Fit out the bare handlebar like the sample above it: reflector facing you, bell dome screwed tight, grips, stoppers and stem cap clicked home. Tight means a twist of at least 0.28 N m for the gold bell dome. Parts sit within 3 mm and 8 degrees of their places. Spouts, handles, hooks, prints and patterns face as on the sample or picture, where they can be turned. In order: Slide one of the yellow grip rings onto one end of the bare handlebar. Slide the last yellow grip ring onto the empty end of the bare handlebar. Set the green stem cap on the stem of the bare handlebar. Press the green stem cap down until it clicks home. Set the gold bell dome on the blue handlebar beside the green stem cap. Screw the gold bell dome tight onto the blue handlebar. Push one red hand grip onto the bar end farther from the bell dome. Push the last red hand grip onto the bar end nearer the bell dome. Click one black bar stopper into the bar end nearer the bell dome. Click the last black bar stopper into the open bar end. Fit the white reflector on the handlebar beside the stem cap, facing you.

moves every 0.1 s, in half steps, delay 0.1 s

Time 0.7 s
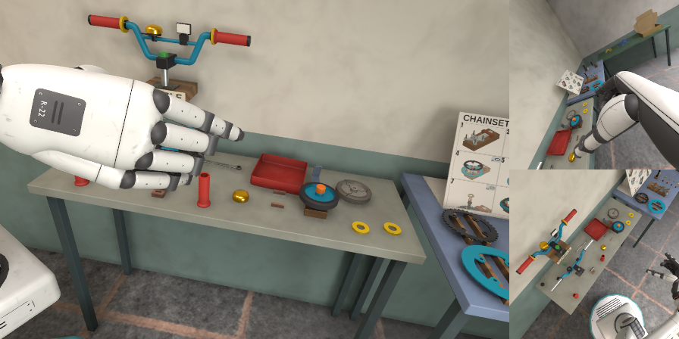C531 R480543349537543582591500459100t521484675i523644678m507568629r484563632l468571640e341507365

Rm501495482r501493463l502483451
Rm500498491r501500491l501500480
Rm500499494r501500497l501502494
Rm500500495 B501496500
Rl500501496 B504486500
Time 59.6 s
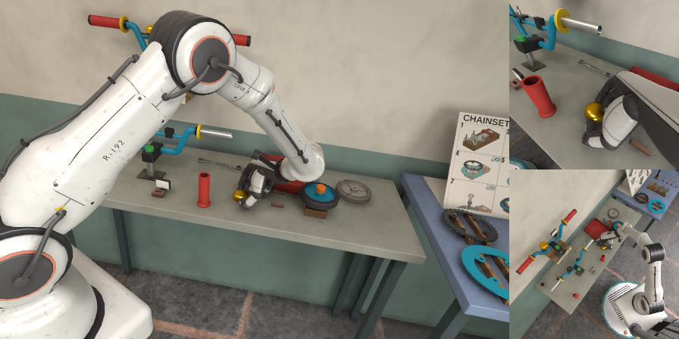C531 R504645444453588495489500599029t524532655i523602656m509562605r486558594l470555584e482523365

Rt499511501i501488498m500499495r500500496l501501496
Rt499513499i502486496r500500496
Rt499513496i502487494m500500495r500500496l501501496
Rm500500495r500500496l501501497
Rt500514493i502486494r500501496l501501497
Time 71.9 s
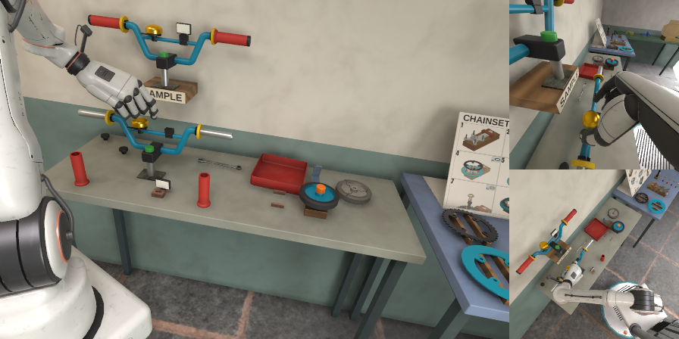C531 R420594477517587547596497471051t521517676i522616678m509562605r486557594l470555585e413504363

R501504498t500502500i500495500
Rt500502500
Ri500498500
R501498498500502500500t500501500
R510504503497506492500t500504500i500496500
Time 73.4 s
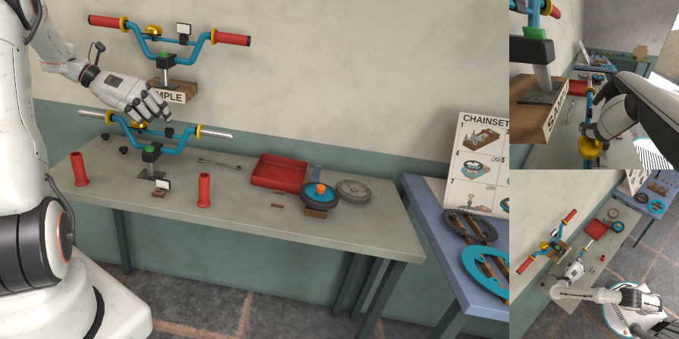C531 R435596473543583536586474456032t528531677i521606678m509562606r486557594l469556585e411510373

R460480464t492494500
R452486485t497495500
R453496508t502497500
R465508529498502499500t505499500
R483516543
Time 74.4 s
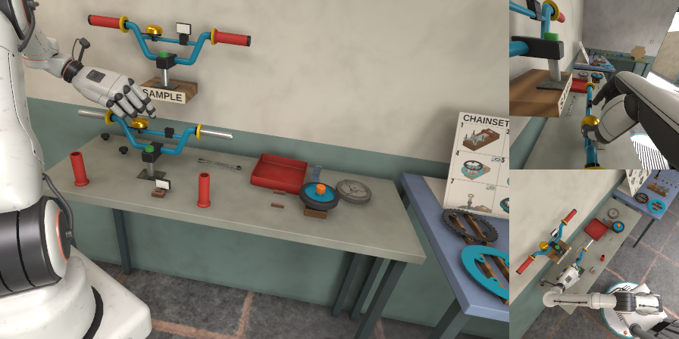C531 R423595478544583535586474456037t523526677i521606678m509562606r486557594l469556585e405516378

R548506489
R540504471t496502500
R526502457t494504500
R510498449t491504499
R491494446t488502499
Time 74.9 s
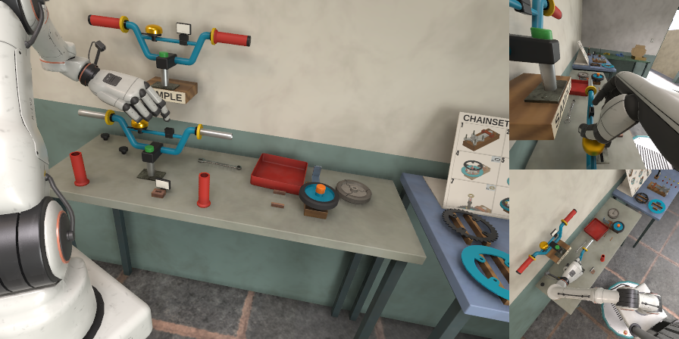C531 R434596475544583535585474454037t529526677i521606678m509562606r486557594l469556585e410512375

R471486452t488498499
R459480461t492494500
R452486485t496495500
R453496508t502497501
R467510530t505499501
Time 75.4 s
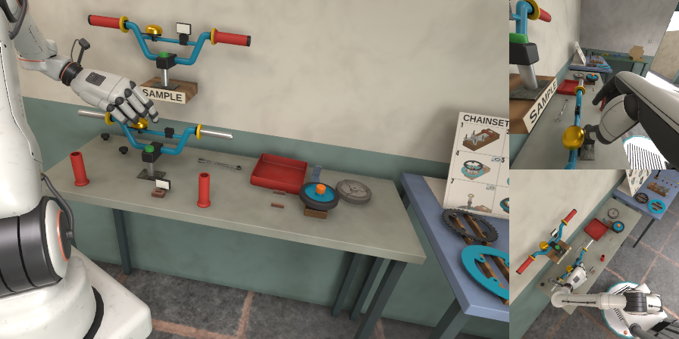C531 R425593466544583535585473455036t516527676i521606678m509562606r486557594l469556585e407510370

R485516544
R501514547
R516508544t503500500
R534508535t503500500
R546508524t503501500
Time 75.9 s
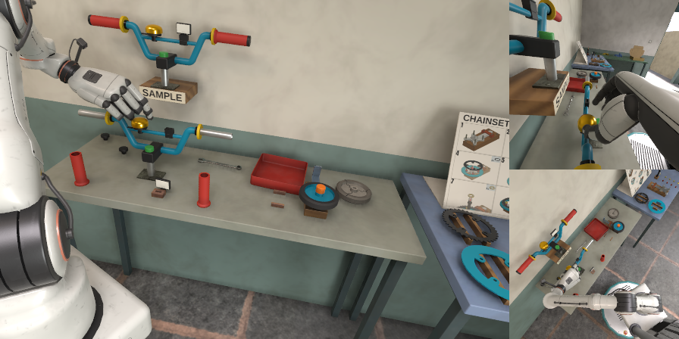C531 R421595476544583535585474455038t520525677i521606678m509562606r486557594l469556585e405516377

R549506505
R547502486t499504500
R539500468t497505499
R526500457t495504499
R509498451t492504499
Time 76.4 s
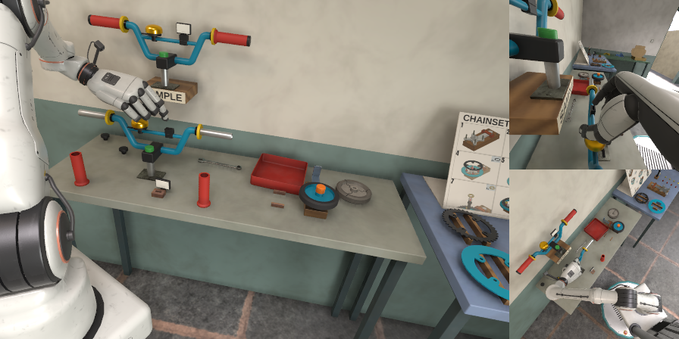C531 R433596477544583535585474455039t528524677i521606678m509562606r486557594l469556585e409514377

R491492446t489502500
R473484452t489498500
R460480464t493495500
R452486485t499496500
R453496508t503497501
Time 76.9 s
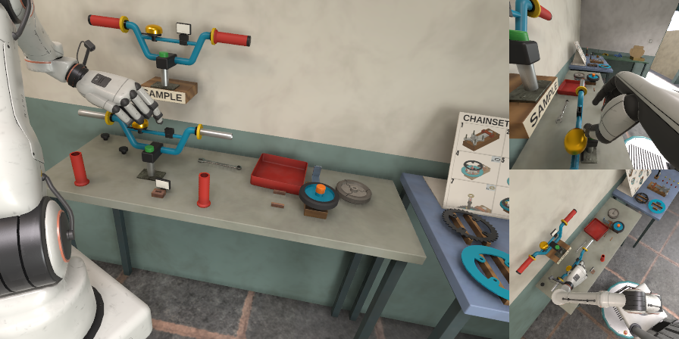C531 R429594466544583535585474455034t517529676i521606678m509562606r486557594l469556585e410508369

R465508529t504498501
R483516543
R502514546
R516510544t502499500
R534508535
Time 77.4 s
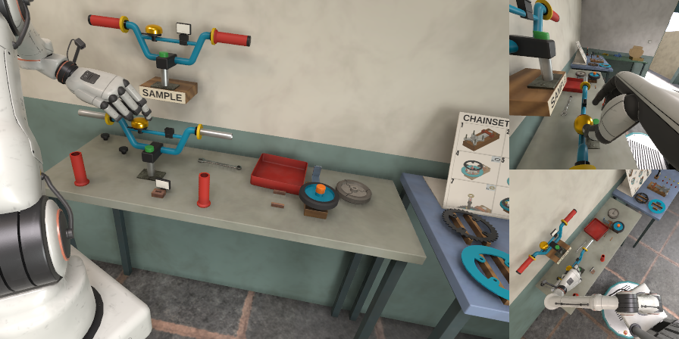C531 R421595473544583535585473455036t520527676i521606678m509562606r486557594l469556585e405514376

R546508524t501499500
R549506505
R549504487
R540502471t497502500
R526502457t495503500
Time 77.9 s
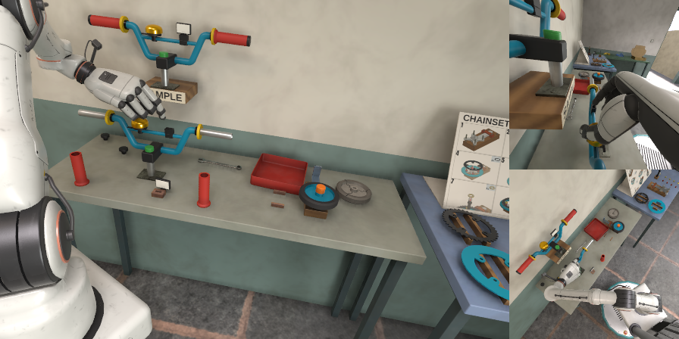C531 R431596479544583535585474455040t526523677i521606678m509562606r486557594l469556585e408515378

R510500449t492504500
R491494446t488502500
R471484452t487498500
R459480461t491494500
R454486484t495495500
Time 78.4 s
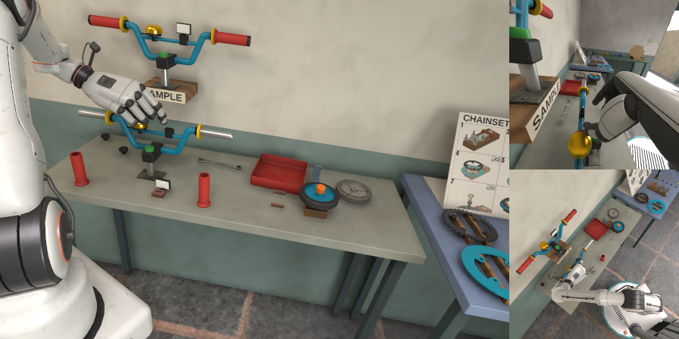C531 R432595468544582535585474455032t520531677i521606678m509562606r486557594l469556585e410509370

R453496508t502497500
R464508531t505499500
R483516543
R502512544
R517506542t503499500
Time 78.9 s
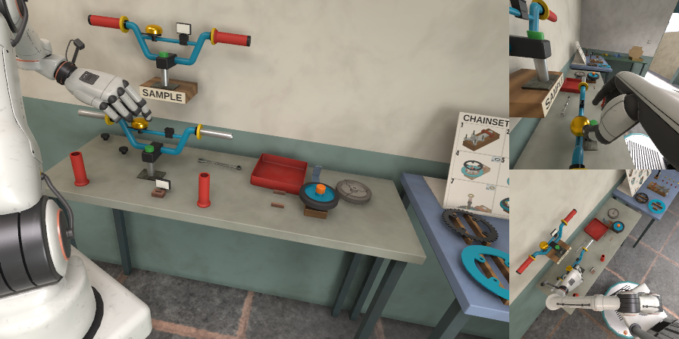C531 R421595472544583534585473455036t519527676i521606678m509562606r486557594l469556585e405515376

R532508534
R544508524
R549506505
R549504487t499502501
R540502469t497503501
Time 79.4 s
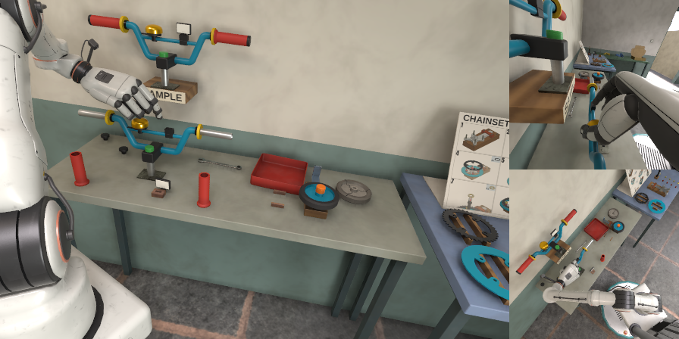C531 R428596479544583535585474455039t524524676i521606678m509562606r486557594l469556585e407516379

R529500456
R513498448t492510499
R499498445498500499500t488512499
R481494450499494506500t485507499
R471488460503490515500t489501499
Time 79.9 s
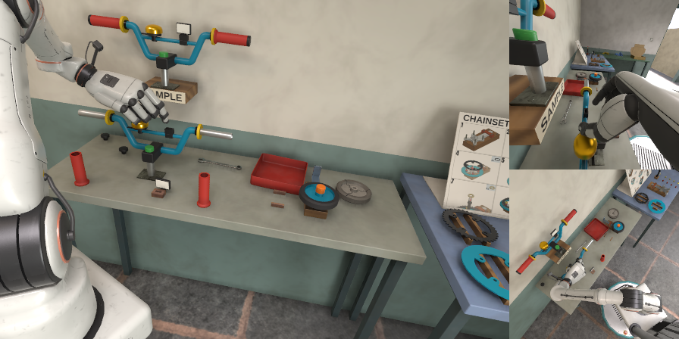C531 R433595470544583536585475454033t526530677i521606678m509562606r486557594l469556585e411509371

R462490483506488519500t496498499
R458500508506488519500t502496500
R463510542505488521500t505495501
R475514568505486521500
R489510553504490513500
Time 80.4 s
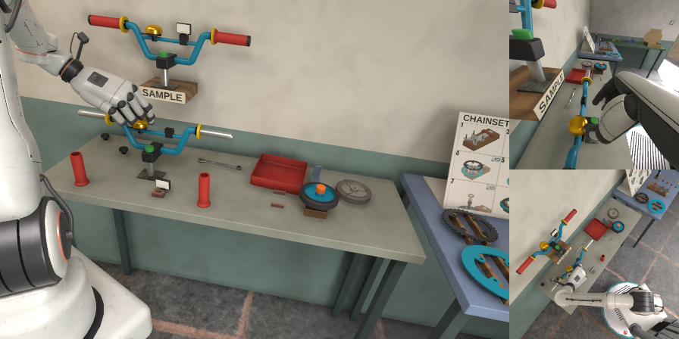C531 R421596472524586545593493464036t520527677i521606678m509562606r486557594l469556585e412505365

hold
hold
R502496496
R501502498
R501516498
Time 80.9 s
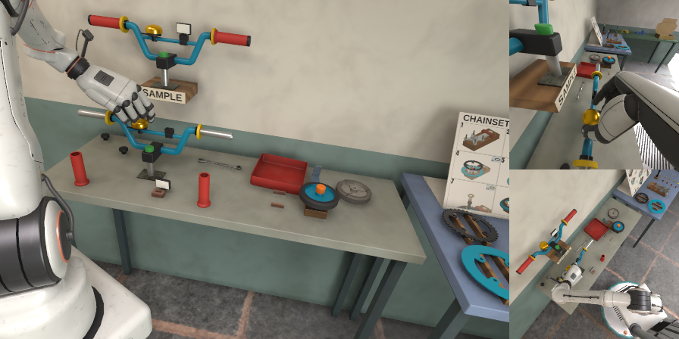C531 R420597477519586547594497467037t521526677i521606678m509562606r486557594l469556585e412506366

R501530498
R501526498
hold
R500500496499500502500
Rt499503500i500498500
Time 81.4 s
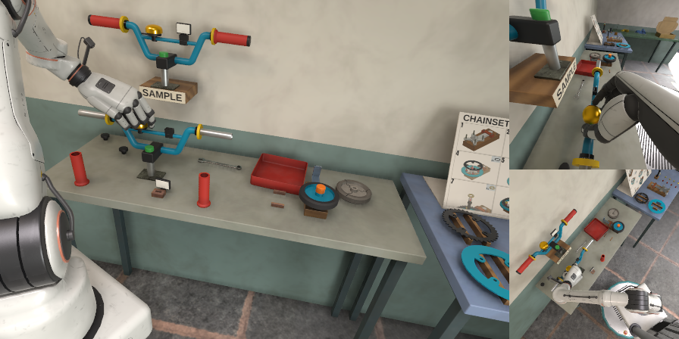C531 R420602477519586547594498467036t523527677i521606678m509562606r486557594l469556585e412507367

R501498498t499506500i500495500
Ri500495500
Rt500506500i500495500
Rt500500499i500495500
Rt500512498i501488498m500500498r500500498l501500498
Rt502527493i503475493m500499495r500500496l501500496
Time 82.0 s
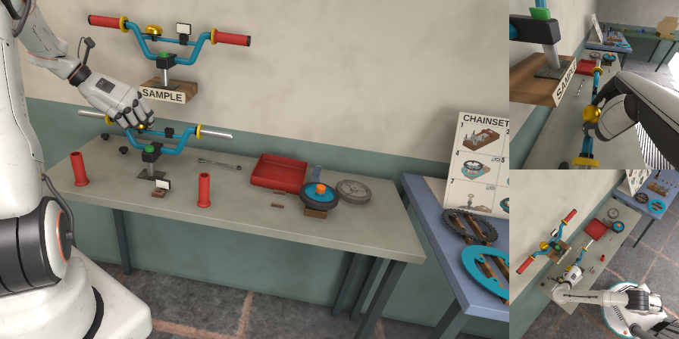C531 R420602477518587546594498467030t522531677i521602678m509562606r486557594l469556585e412507367

Rt503541488i505463488r500500496
Rm500500495r500500496l501501496
Rt503540487i505464488m500500495r500500496l501501496
Rr500500496
Rm500500496r500501496l500501497
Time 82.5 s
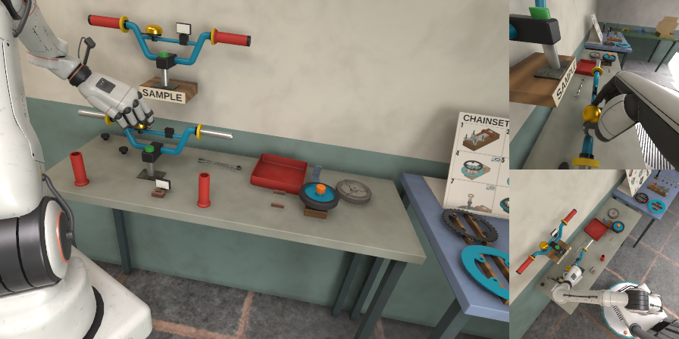C531 R420602477518587546594498467026t522533677i521600678m509561597r486557587l470557578e412507367

Rm500500496r500501496l500501497
hold
Rt503539488i506463488m500500496r499501496l500501497
R501496498500502500500
R501496498500514500500m500501497r499501497l500501497
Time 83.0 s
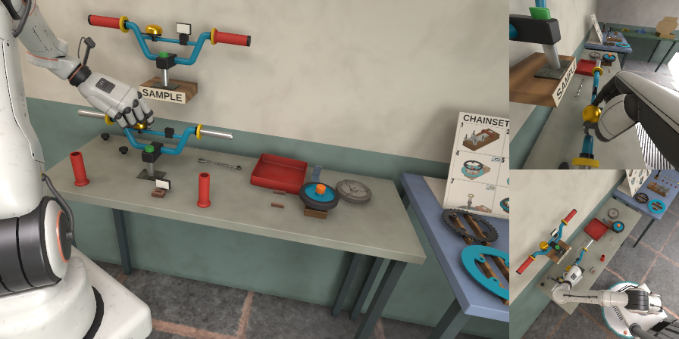C531 R420602477519587546594498466026t522533677i521600678m509562591r486558582l469558574e411507368

R498498499500528500500m500502498r500502498l500501498
R498498499500536500500
R498498499500538500500
R498498499501538498500t507539488r499502499
R498498499499538497500
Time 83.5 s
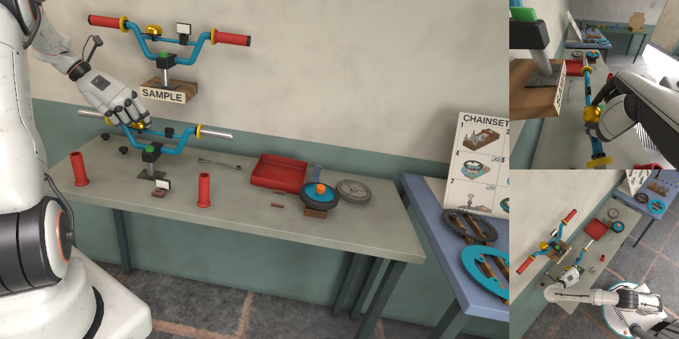C531 R420602478530587540581498442026t517534676i522600678m509563589r486560580l469559572e408513376

R498498499498538499500
R498498499500536500500t510538488
R499498497501524498500
hold
Rt514537489
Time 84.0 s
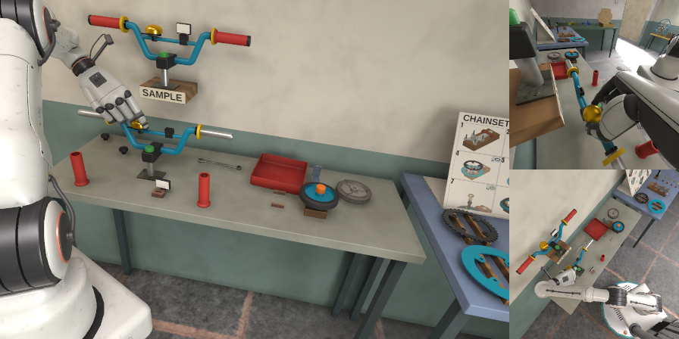C531 R420602478539587531563499423025t515535676i523600678m509563589r485561579l469560572e406524387

hold
R501498494498506499500
R500498496498518499500t515537488
R499498497499530497500
R500498496499526497500t517537488
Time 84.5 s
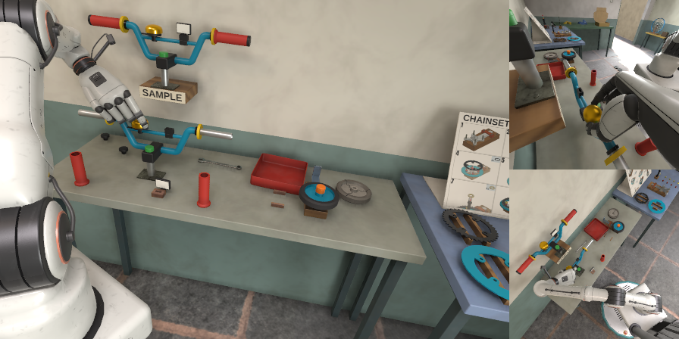C531 R420602478541587528559499419025t514536675i524601678m509563589r485561579l469560572e406526388

Rt520536489
R500498491
hold
Rt517529492i502468490
R500498496496508498500t507511498i500488497
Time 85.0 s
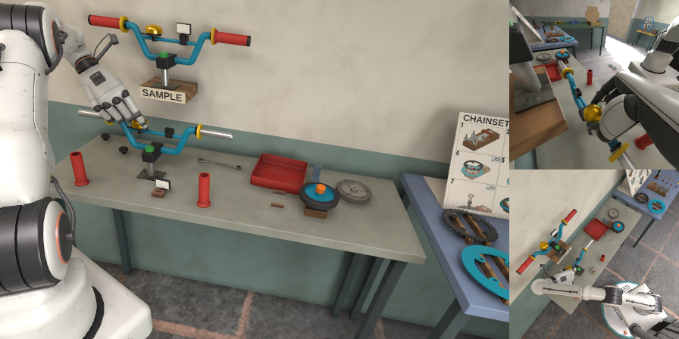C531 R420602478542587526554499416024t513537675i524601679m509563589r485561579l469560572e406530392

R501498498t500499500i500501500
R501498498t500498500i499501500
Rt500497500i499500500
Rt501497500i500501500
Rt502494500i500503499m500500502r500499501l500499501
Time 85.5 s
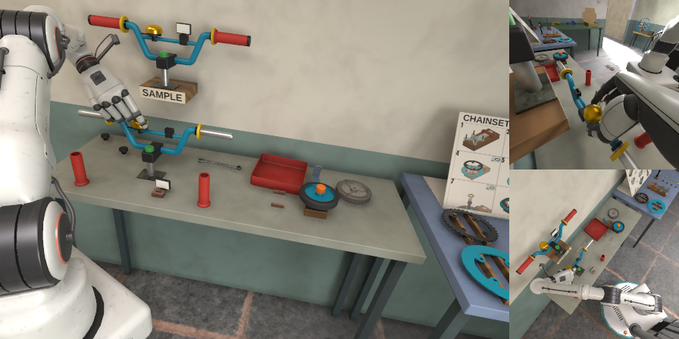C531 R420602479543587524551498414029t512534675i524605679m509563589r485561579l469560572e405532393

Rt505492501i498505499m500499508r500498506l501498505
Rt506494502i497504499m500497510r500498505l500498504
Rt506497502i498500500m500498510r500498509l501498508
Rt504499501i499498500m500500508r500499506l500499505
R502496496t503500500r500500505l500500504
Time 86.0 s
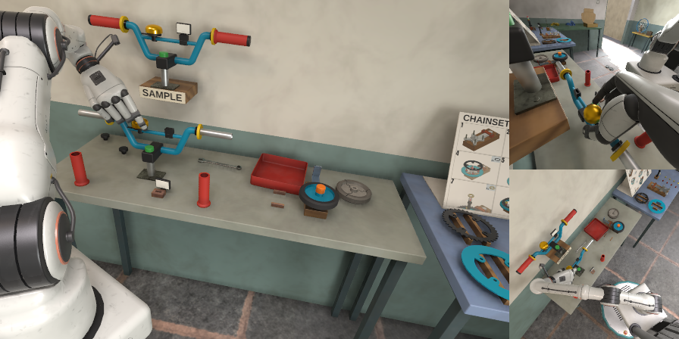C531 R420602479544587523551497414037t519526677i522609678m509561601r486558587l469557579e405533394

R497486496m499501503r500500503l501500502
R496474496r500500503l501500502
R495470493m500500501l501500502
R495472493t500502500i499498500r500499503l501499503
R496476494499498502500t500505500i499495500r500499502l501499502
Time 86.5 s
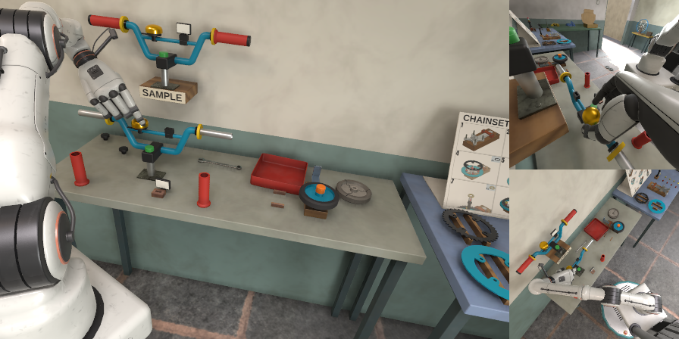C531 R418596478544587523551497414037t521527676i522607678m509562605r486558593l469556583e405532393

R497478492497494505500i500495500
R502480487493490510500t500504500i500494500
R503478481490486515500t500499500i500499500
R506480479488486519500t501507499i501491499m500500499r500500498l500500499
R508480475487486521500t500501500i500497500m500500501r500500499l501500500
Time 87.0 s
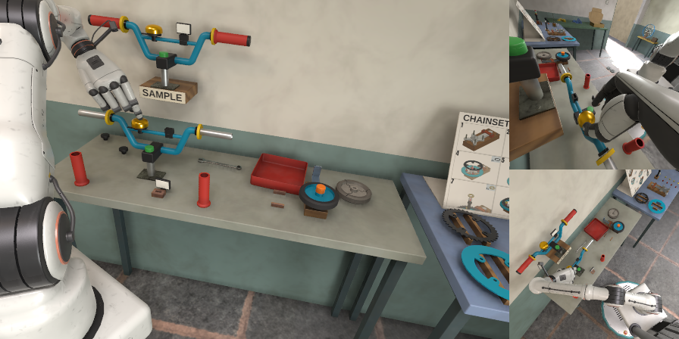C531 R418592475534592521558497419030t521531676i521602678m509562605r486557594l470555585e407526389

R512482472485484521500t500504499i500494499m499500500
R514482469485484526500t500513498i501487497m500500497r500501497l501501497
R516484468484484528500t500500501i500502500m500500501r500500501l500500501
R520484470486482529500t500497501i499505501m500500501l500500501
R521488472487482529500
